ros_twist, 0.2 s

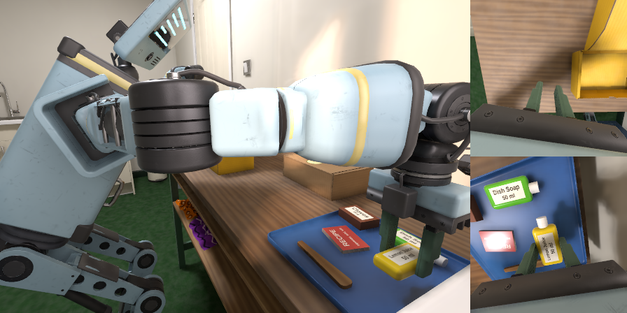R 458 -680 58, -1 -1 -100, -6 -100 1, 42. L 475 255 180, 18 0 -98, -24 -97 -4, 24. Base. Camera 111 -840 297, 41 87 -26, 90 -43 -3

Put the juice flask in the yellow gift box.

right_twist: {linear: {x: 0.000, y: 0.000, z: 0.000}, angular: {x: 0.00, y: 0.00, z: 0.00}}
right_gripper: {position: 0.039}
left_twist: {linear: {x: 0.000, y: 0.000, z: 0.000}, angular: {x: 0.00, y: 0.00, z: 0.00}}
left_gripper: {position: 0.024}
cmd_vel: {linear: {x: 0.000, y: 0.000}, angular: {z: 0.00}}
